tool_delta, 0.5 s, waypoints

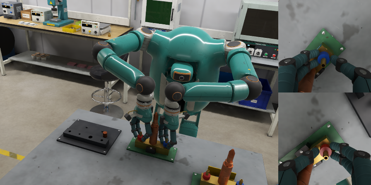R 47 621 784, -1 100 0, -61 -1 80, 21, tips 0 -19 146, 12 19 146, -12 19 147. L 151 621 749, 0 100 1, 34 1 -94, 21, tips 0 20 145, 12 -19 147, -12 -18 147. Base. Camera 681, 3 47 88, 100 -6 0

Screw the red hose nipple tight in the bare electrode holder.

R501500500500499588479t500527486i500479491m500478491 L499500500500500588479t500483494i500514495m500513495 B500500500
